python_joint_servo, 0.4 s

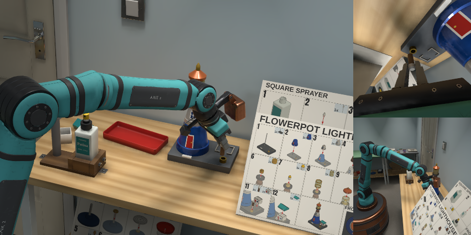R joints 16 14 93 -6 43 11, 865 -243 103, 46 -20 -87, 40 92 0, 17. Camera -545 -969 1069, 73 47 -49, 56 -82 5
arm.servo_j([0.275, 0.249, 1.631, -0.101, 0.742, 0.195])
arm.gripper.move(0.017)

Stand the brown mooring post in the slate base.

arm.servo_j([0.268, 0.276, 1.617, -0.105, 0.725, 0.205])
arm.gripper.move(0.000)
